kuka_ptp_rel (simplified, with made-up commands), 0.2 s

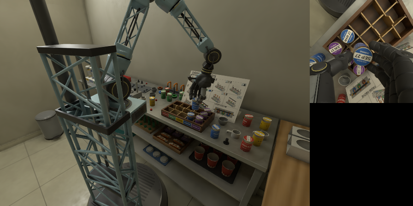R joints 20 24 -35 120 24 52 -101, 406 -358 965, -3 18 -98, 86 50 7, 41, tips 0 -31 176, 30 25 177, 0 33 179, -30 26 177. Torso joints 478. Base. Camera -435 -510 1367, 78 43 -46, 47 -88 -3

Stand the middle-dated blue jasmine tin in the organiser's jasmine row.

PTP_REL {A1 0.29, A2 0.35, A3 0.04, A4 -0.15, A5 0.11, A6 -0.07, A7 -0.31}
GRIP(26.3)
